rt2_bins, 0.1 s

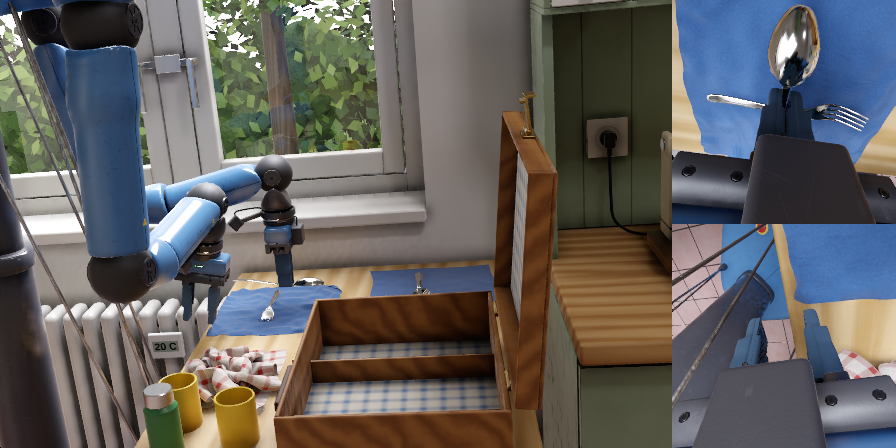R 216 0 51, -17 11 -98, 83 -53 -20, 37. L 416 42 59, 0 0 -100, -55 -83 0, 6. Base. Camera -185 -1514 659, 41 87 -28, 89 -45 -10

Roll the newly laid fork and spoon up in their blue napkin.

0 128 127 128 128 127 128 155 128 128 128 128 128 142 242 128 128 128
